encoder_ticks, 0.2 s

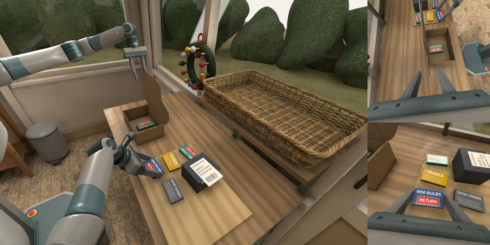R joints 68 65 -84 131 -144 71 73, 599 -312 28, 64 2 -77, 3 -100 0, 98. L joints 92 24 -67 55 -81 98 -58, 766 153 237, -2 -42 -91, -100 4 1, 50. Torso joints 634. Base. Camera 427 -770 642, 46 64 -61, 83 -56 3
2819,2784,1097,3542,407,2854,2876,98,3092,2323,1288,2674,1132,3165,1388,50,634,0,0,2048

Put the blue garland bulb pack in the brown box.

2860,2768,1121,3556,462,2902,2870,94,3092,2324,1288,2674,1132,3165,1388,50,634,0,0,2048
